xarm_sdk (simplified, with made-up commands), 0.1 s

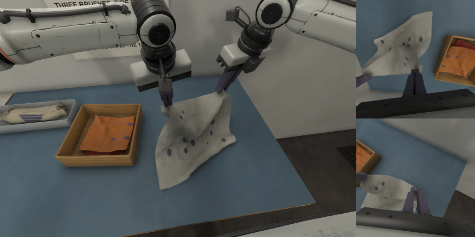R 538 -232 175, 26 13 -96, 30 -95 -5, 10. L 504 -44 175, 27 -8 -96, -14 98 -12, 2. Base. Head -10 50. Camera 146 -14 519, 63 -11 -77, -18 -98 0
right.set_servo_cartesian([537.5, -231.7, 175.1, -177.3, -16.6, 16.9])
right.set_gripper_position(68)
left.set_servo_cartesian([504.4, -43.9, 175.2, -173.0, 14.7, -169.9])
left.set_gripper_position(16)
base.move(0.0, 0.0, 0.0)
head.move(-10.1, 49.9)

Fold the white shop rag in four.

right.set_servo_cartesian([524.0, -231.1, 206.0, -177.9, -17.9, 12.6])
right.set_gripper_position(51)
left.set_servo_cartesian([500.4, -40.2, 206.1, -172.9, 17.9, -172.3])
left.set_gripper_position(24)
head.move(-10.2, 49.9)
